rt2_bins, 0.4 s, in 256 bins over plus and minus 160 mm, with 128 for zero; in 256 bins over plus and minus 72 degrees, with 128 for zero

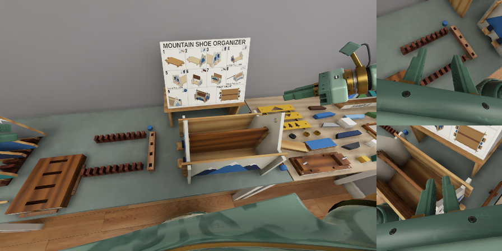R 398 -413 361, 54 54 -65, 71 -71 0, 12. L 401 411 364, 55 -53 -64, -70 -71 -1, 40. Base. Camera 126 -15 629, 61 -12 -78, -19 -98 0

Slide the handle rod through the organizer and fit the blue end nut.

0 128 128 128 128 128 128 228 128 128 128 128 128 128 163 131 205 133
